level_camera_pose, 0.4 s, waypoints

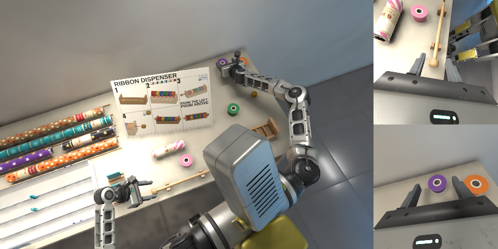R 162 1083 898, -26 50 83, 95 -1 30, 78. L -188 1079 236, 69 68 25, 35 0 -94, 50. Base. Camera 1145, -3 90 44, 100 4 0
R541771475474550583595499530078 L453770309569568525535500406050 B500500500

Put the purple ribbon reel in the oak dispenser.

R539781481474550583595500530078
